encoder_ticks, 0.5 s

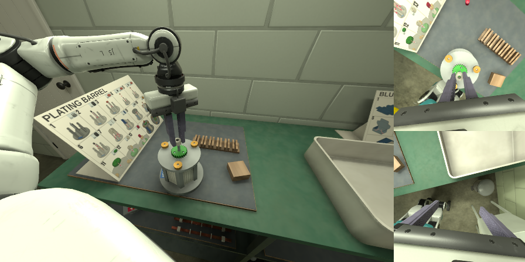R joints -12 130 27 103 -49 90 -153, 383 -348 290, 0 0 -100, 0 -100 0, 128. L joints 128 60 -109 116 -67 94 -61, 379 269 204, 0 0 -100, 90 -43 0, 21. Torso joints 368. Head 32 38. Camera 143 46 490, 67 42 -62, 53 -85 0
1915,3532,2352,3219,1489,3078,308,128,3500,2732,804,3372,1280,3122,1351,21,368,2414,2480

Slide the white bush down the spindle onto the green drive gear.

1915,3531,2352,3220,1488,3078,308,128,3485,2734,799,3379,1265,3108,1354,15,368,2414,2480
